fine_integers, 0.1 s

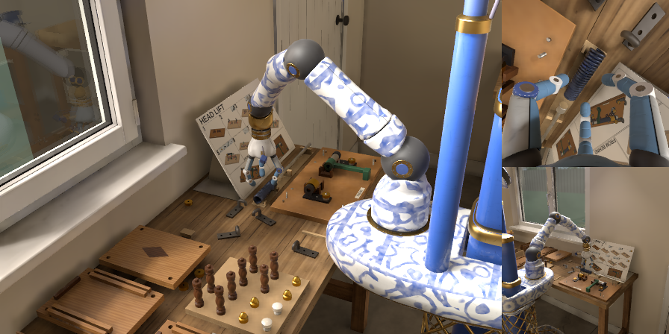R 520 -143 68, 0 0 -100, 100 0 0, 57, tips 0 -37 146, 32 18 147, -32 18 147. Base. Camera -153 1141 893, 43 -77 -47, -88 -46 -5
52013,-14301,6847,22180,22239,30,5737,0,-3683,14648,3171,1830,14667,-3178,1817,14658,0,0,0

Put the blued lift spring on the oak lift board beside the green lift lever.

52001,-14395,6323,22169,22251,34,5748,0,-3693,14646,3178,1838,14660,-3186,1824,14651,-17,-5,0
